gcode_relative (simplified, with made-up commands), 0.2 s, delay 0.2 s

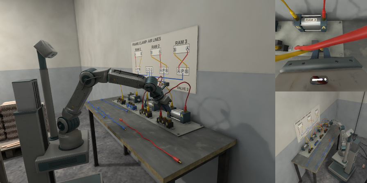R 671 -257 121, 56 20 -80, 34 -94 0, 14. Base. Camera 242 -1088 429, 27 94 -20, 96 -29 -4

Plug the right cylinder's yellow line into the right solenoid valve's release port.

G91 G1 X0.0 Y0.0 Z0.0 A0.0 B0.0 C0.0 S0.0
